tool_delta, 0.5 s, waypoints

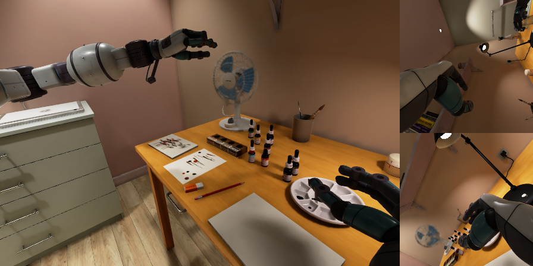R 235 243 280, -25 1 97, 97 -1 25, 45, tips 21 25 153, 34 91 155, 9 91 154. L 30 -4 709, 92 20 34, -40 52 76, 18, tips 21 -31 153, 23 -85 155, 8 -54 93. Base. Camera 410, -3 40 91, 100 7 0

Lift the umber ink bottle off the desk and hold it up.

R500500500t500500500i500500500m501500500 L492551592465521418499t500501500i500499500m500500500 B500500500
